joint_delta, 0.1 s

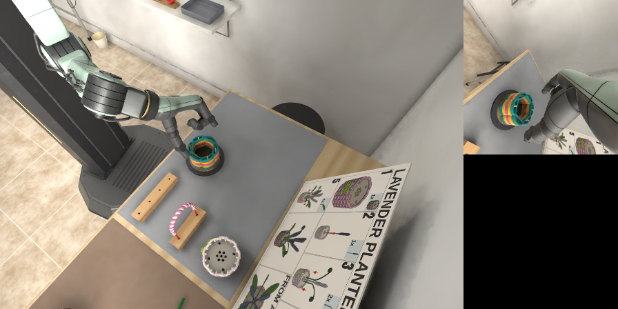R joints 26 2 113 43 -95 -104, 541 -68 115, 49 -10 -87, 20 98 -1, 68, tips 20 -3 148, 20 115 150, 8 52 89, -13 49 80. Torso joints 688. Camera 791 -397 700, -22 46 -86, 92 40 -2

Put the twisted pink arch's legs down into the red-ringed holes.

R501512528503471527500t500500500i500500500m500500500r500500500
